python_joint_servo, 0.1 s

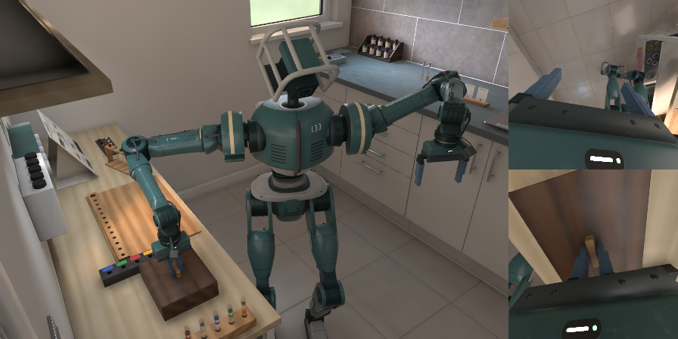R joints 43 89 -63 115 -100 73 0, 335 -426 82, 0 -1 -100, 47 -88 0, 17. L joints -1 116 17 113 120 -93 28, 345 380 356, 0 0 -100, 0 -100 0, 110. Torso joints 381. Base. Camera 1319 -203 1013, -86 4 -51, 7 100 -4
right.servo_j([0.755, 1.548, -1.104, 2.004, -1.742, 1.269, -0.006])
right.gripper.move(0.017)
left.servo_j([-0.022, 2.027, 0.298, 1.968, 2.095, -1.624, 0.487])
left.gripper.move(0.110)
torso.move(0.381)
base.move(0.000, 0.000, 0.000)

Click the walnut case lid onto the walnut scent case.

right.servo_j([0.757, 1.542, -1.103, 2.001, -1.743, 1.282, -0.005])
right.gripper.move(0.032)
left.servo_j([-0.021, 2.026, 0.297, 1.969, 2.094, -1.624, 0.487])
